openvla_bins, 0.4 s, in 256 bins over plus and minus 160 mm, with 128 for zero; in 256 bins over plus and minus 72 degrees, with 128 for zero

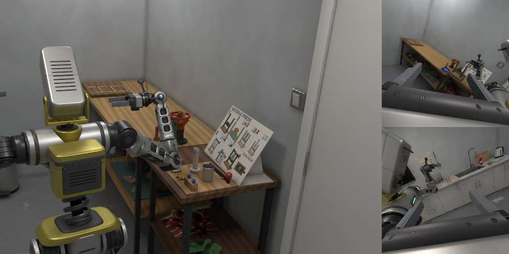R -342 -109 1830, -96 11 -27, -29 -21 93, 110. L -767 -130 1611, 48 -20 85, 87 6 -48, 110. Base. Camera 1746, 7 -94 -34

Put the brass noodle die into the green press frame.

128 128 128 128 128 128 255 128 128 128 128 128 128 255 127 128 115
